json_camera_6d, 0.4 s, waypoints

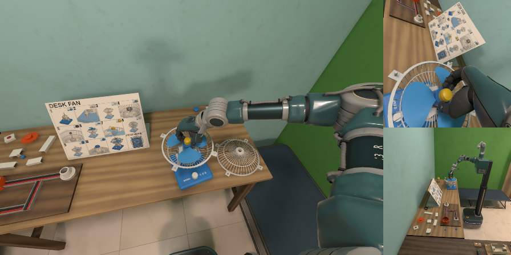R -17 55 644, 0 66 75, -88 -36 32, 32, tips 14 23 124, 24 70 125, 5 70 125, -10 41 59, -22 41 53. Base. Camera 725, 0 -66 -75
{"arm": {"position": [-0.017, 0.055, 0.644], "rotation": [-0.483, 0.655, -0.581, -0.876, -0.363, 0.318], "gripper": 0.032, "thumb": [0.014, 0.023, 0.124], "index": [0.024, 0.070, 0.125], "middle": [0.005, 0.070, 0.125], "ring": [-0.010, 0.041, 0.059], "little": [-0.022, 0.041, 0.053]}, "base": [0.000, 0.000, 0.000]}

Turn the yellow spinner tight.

{"arm": {"position": [-0.017, 0.054, 0.646], "rotation": [0.029, 0.750, -0.660, -1.000, 0.020, -0.022], "gripper": 0.031, "thumb": [0.015, 0.024, 0.124], "index": [0.024, 0.070, 0.125], "middle": [0.005, 0.069, 0.124], "ring": [-0.010, 0.040, 0.065], "little": [-0.021, 0.039, 0.057]}, "base": [0.000, 0.000, 0.000]}
